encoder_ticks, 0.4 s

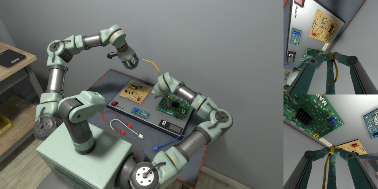R joints 96 30 -85 106 -130 87 123, 571 -42 974, 44 30 -85, -37 92 13, 6, tips 0 -11 147, 6 9 147, -6 9 146. L joints 118 33 -91 93 -114 103 87, 570 134 1114, 38 -14 -91, 51 86 8, 5, tips 0 14 148, 5 -6 147, -7 -6 147. Torso joints 280. Base. Camera -172 -312 1744, 63 33 -71, 47 -88 1
3138,2391,1086,3254,566,3033,3452,6,0,-11,147,6,9,147,-6,9,146,3392,2425,1016,3100,756,3216,3039,5,0,14,148,5,-6,147,-7,-6,147,280,0,0,2048

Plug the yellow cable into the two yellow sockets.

3182,2288,979,3101,463,3120,3563,29,0,27,116,-8,-19,130,7,-19,130,3295,2456,994,3147,564,3145,3393,28,0,-24,120,-9,20,130,5,19,131,279,0,0,2048
